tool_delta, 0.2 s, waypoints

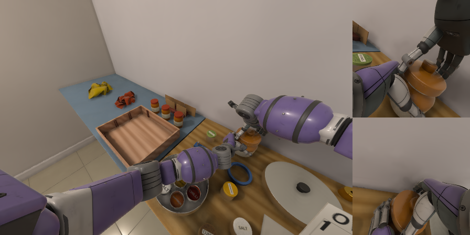R 347 428 380, 0 100 -1, 94 0 34, 96, tips 16 -21 118, 21 115 119, 4 115 120, -12 116 117. L 340 491 373, 87 49 10, 11 1 -99, 96, tips 16 13 122, 21 -111 121, 4 -108 125, -12 -106 122. Base. Head 20 40. Camera 1329, 0 64 77, 100 0 0

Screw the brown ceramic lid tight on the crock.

R499497500501499444500t499501500r500499500 L500500500499500499496t498468502i498535506m501525502r501511502 B500500500
